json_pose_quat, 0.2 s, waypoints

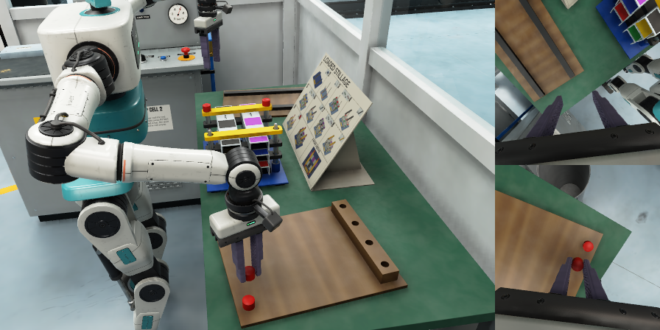R 329 -572 885, 1 0 -100, -96 -27 -1, 25. L 380 320 1037, 0 0 -100, -56 -83 0, 68. Base. Camera 232 -1161 1539, 15 83 -55, 98 -20 -4
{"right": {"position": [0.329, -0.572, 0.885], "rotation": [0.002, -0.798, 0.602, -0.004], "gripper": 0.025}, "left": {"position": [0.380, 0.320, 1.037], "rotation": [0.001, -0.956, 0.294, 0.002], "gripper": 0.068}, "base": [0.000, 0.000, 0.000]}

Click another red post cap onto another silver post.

{"right": {"position": [0.328, -0.572, 0.886], "rotation": [0.001, -0.799, 0.602, -0.002], "gripper": 0.000}}
